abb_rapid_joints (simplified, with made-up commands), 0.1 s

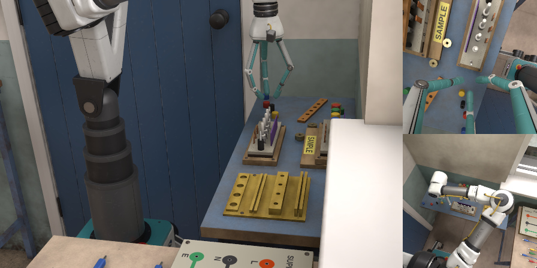R joints 114 27 -106 122 100 -76 -74, 483 -2 97, 1 -1 -100, -97 24 -1, 27, tips 0 -20 200, 17 10 199, -17 10 199. Torso joints 280. Base. Camera 668 -1287 569, -25 88 -41, 97 25 -7
MoveAbsJ [114.1,26.5,-105.8,122.4,99.6,-75.8,-73.6], v10, fine, tool0;
g_MoveTo 27.0;
Set_thumb [0.0,-20.0,199.6];
Set_index [17.2,9.9,199.3];
Set_middle [-17.1,10.1,199.1];
Set_torso [279.8];
Set_base [0.0,0.0,0.0];

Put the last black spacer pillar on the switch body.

MoveAbsJ [113.4,16.2,-105.0,116.3,100.6,-74.2,-59.1], v500, fine, tool0;
g_MoveTo 26.9;
Set_thumb [0.0,-20.2,199.7];
Set_index [17.8,10.5,198.8];
Set_middle [-17.4,10.4,199.2];
Set_torso [276.2];
Set_base [0.1,0.0,0.0];
